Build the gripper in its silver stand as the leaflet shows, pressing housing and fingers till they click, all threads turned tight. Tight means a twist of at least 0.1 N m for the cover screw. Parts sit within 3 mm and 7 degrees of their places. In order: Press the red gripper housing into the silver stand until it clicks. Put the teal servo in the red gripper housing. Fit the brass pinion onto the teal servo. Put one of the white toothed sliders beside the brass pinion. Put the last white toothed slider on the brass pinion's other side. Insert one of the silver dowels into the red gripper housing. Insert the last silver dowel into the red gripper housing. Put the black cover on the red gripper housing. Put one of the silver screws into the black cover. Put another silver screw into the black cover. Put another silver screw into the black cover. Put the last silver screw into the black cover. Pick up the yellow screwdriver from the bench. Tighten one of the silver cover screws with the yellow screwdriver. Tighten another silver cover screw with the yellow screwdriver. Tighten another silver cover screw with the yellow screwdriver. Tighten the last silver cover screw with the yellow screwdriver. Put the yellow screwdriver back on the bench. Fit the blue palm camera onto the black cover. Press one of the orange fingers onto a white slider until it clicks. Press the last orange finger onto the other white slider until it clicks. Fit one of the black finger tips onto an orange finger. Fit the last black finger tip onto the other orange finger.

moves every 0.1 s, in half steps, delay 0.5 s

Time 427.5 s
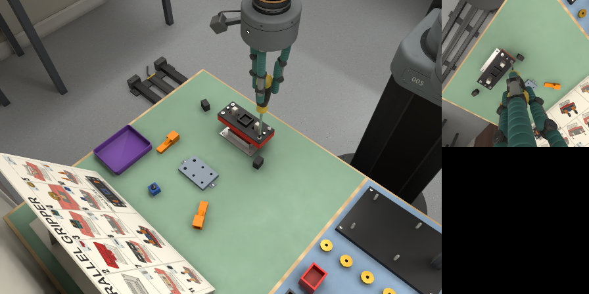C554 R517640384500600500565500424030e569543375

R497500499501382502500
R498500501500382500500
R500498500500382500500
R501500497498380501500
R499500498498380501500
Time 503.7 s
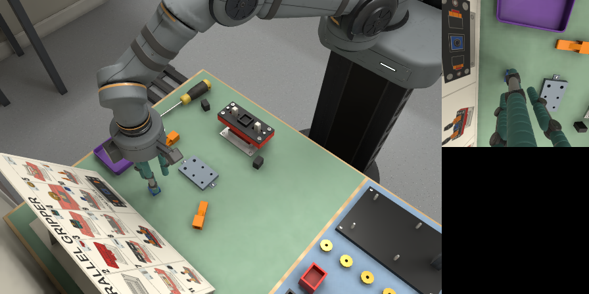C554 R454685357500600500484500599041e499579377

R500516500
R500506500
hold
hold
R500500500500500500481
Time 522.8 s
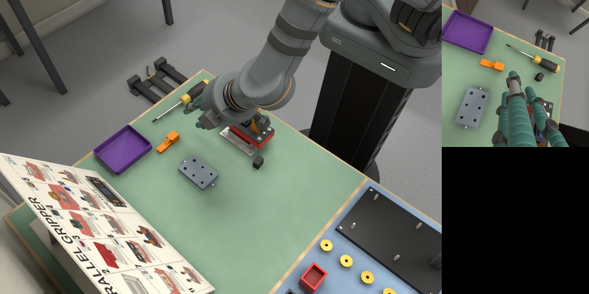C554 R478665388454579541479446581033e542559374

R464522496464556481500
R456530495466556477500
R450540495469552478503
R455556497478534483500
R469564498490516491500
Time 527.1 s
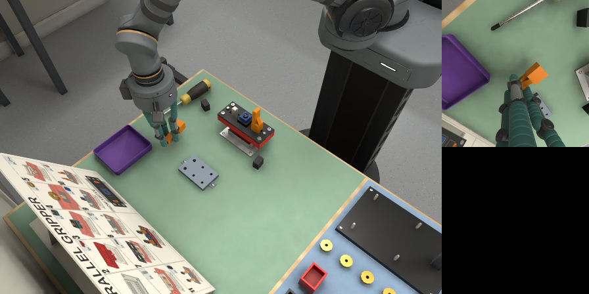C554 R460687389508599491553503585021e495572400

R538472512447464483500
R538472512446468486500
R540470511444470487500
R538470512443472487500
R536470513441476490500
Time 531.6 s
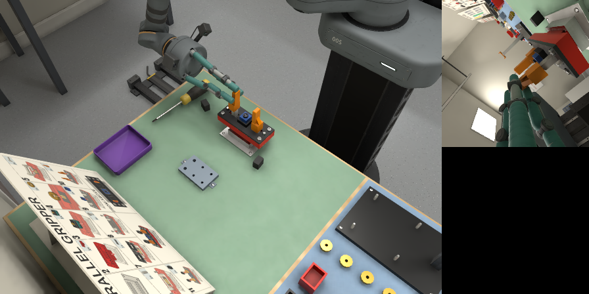C554 R500664404574504432499600505021e470608449

R499506498500498500500
R500504500
R500506500500502500500
R501506502500504500500
R501508502501500502500
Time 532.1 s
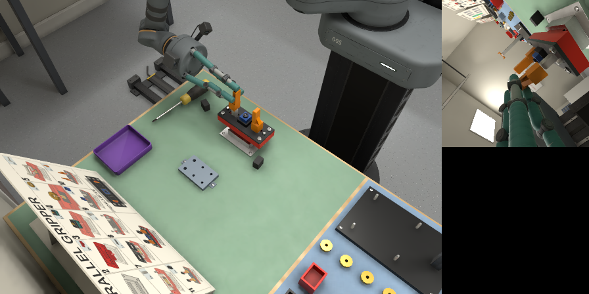C554 R501663404574505433498600505021e471607449

R500508500503494501500
R498508501503496501500
R500508500502502504500
hold
hold
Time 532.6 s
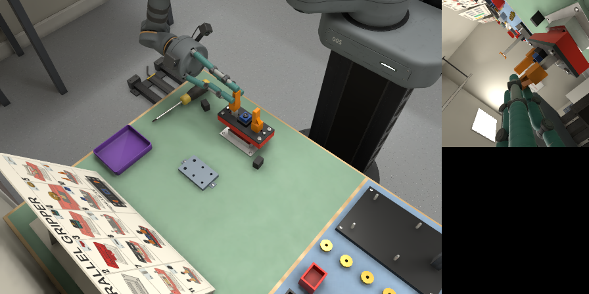C554 R500664404573503432500600504021e471608450

R500508500503498501500
hold
hold
R500502500501498502500
R500498500500500500500
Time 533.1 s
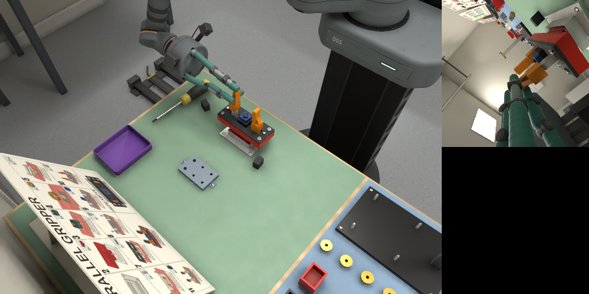C554 R500664404573504432499600504021e471608450

R500496500500500500500
R500498500501498502500
R501502502
R500506500
hold
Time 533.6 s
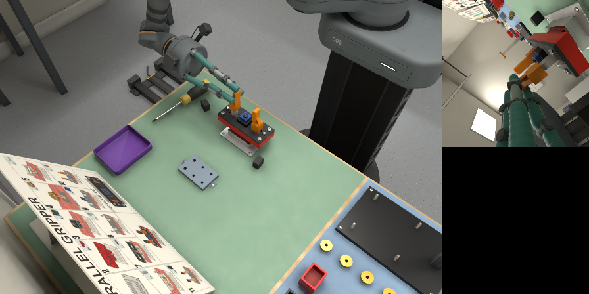C554 R500664404574504432499600505021e471608449

R502504499500498500500
R502506499500502500500
R503506501501504502500
R501508502501500502500
R498508501503494501500
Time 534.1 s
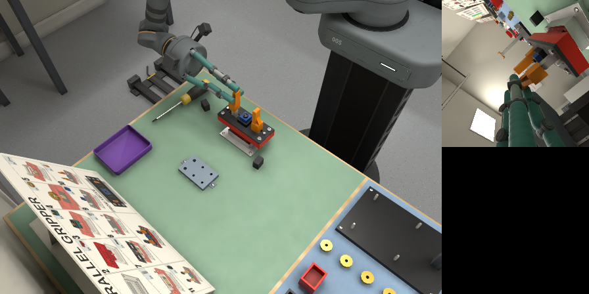C554 R500664404574504433499600505021e470607449

R498508501503496501500
R500508500501502502500
hold
hold
hold
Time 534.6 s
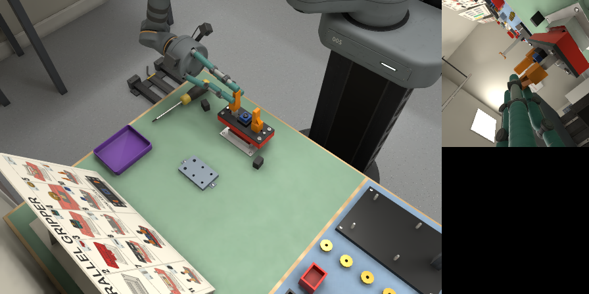C554 R500664404574504432499600504021e471608450

R500508500503498503500
hold
hold
R500502500501500502500
R500498500500500500500
R500496500501500502500
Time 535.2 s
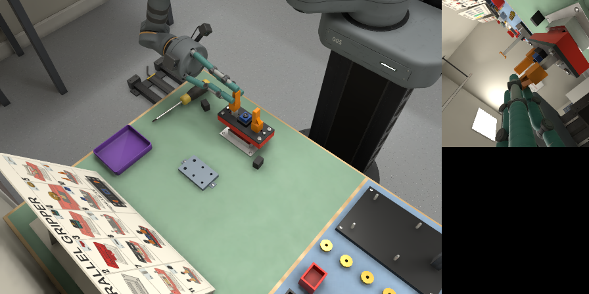C554 R500664404573503432500600504021e471608450

R500498500501498502500
R500502500
R500506500
hold
R503504501501498502500
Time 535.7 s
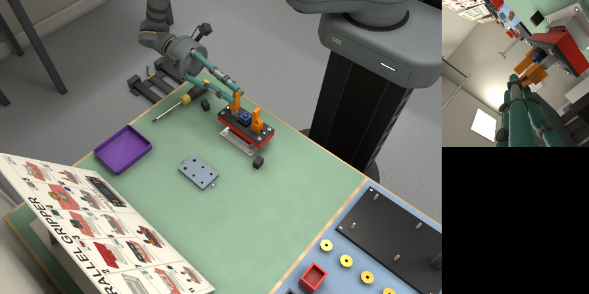C554 R500663404573504432499600505021e471607449

R503506501501500502500
R503506501500504500500
R501508502500500500500
R501508502503494501500
R500508500503496501500
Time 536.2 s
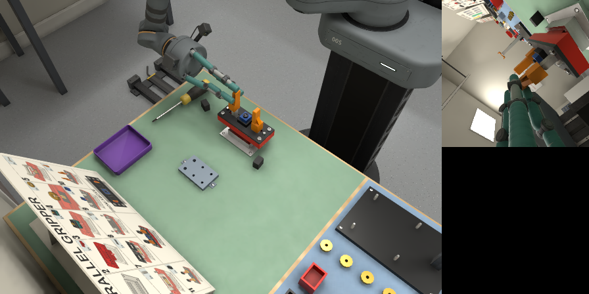C554 R500664404574504433499600505021e470607449

R500508500503502501500
hold
R502508499
hold
R503508501501498502500
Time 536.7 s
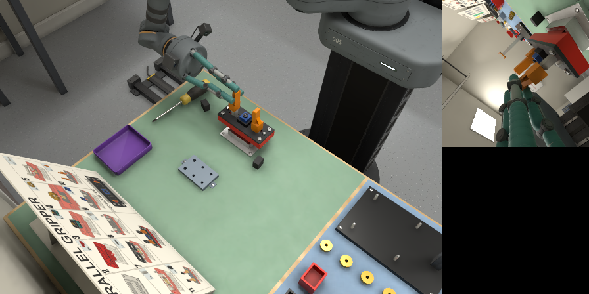C554 R500664404574504433499600504021e470608449

hold
hold
R500502500
R500498500500500500500
R500496500500500500500
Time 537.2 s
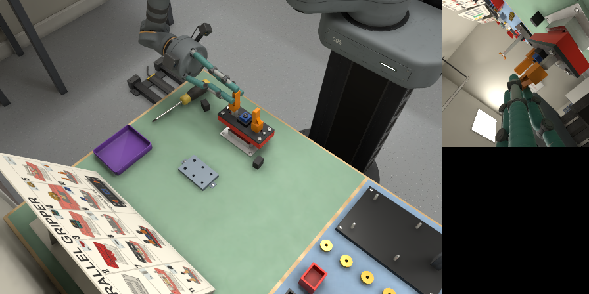C554 R500664403573504432499600505021e471608449

hold
R501502502
R500506500
R502506499500498500500
R502504499
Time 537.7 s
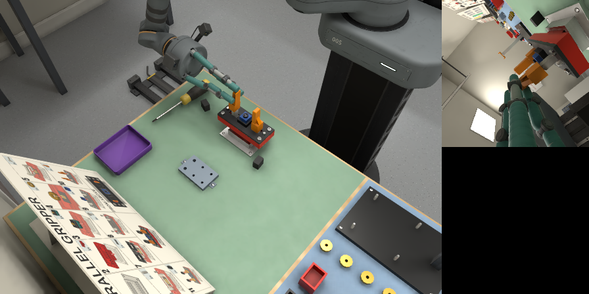C554 R500664404574504432499600505021e470608449

R503506501501500502500
R503506501501504502500
R501508502501500502500
R498508501501494502500
R498508501501496502500
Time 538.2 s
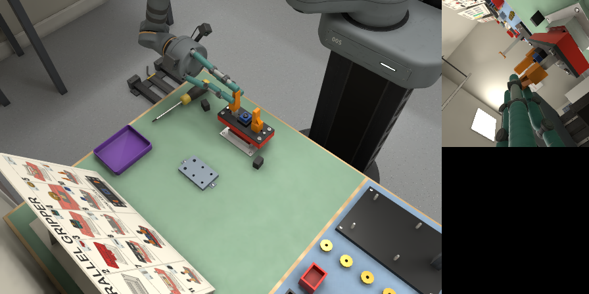C554 R500664404574503433499600504021e470608449

R500508500501502502500
hold
R502508499
hold
R500508500502498504500
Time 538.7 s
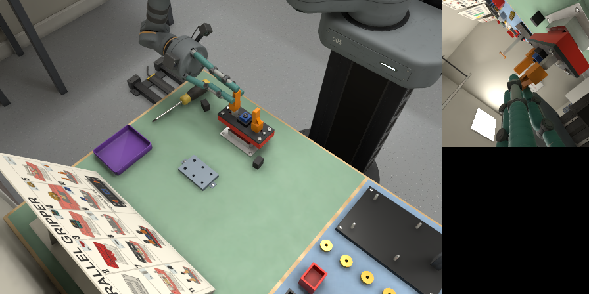C554 R500664404574503433499600504021e470609449

hold
hold
R500502500501500502500
R500498500500500500500
R500496500
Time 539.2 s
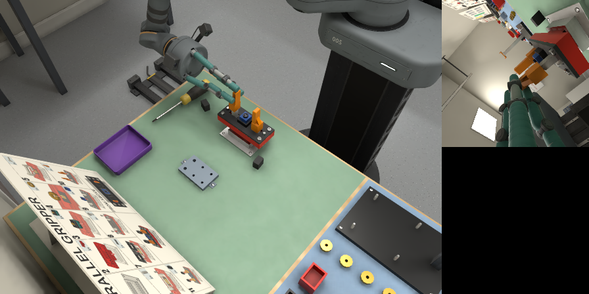C554 R500664404573503432500600504021e471608450

R500498500503498501500
R500502500
R500504500
R500506500
R502504499500498500500
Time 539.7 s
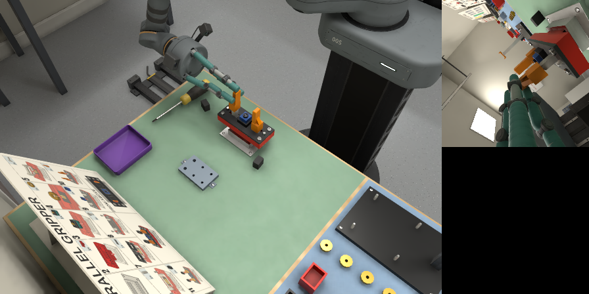C554 R500664404573503432499600504021e471608450

R503506501501500502500
R501506502501504502500
R501508502500500500500
R499508503501494502500
R498510501503496501500
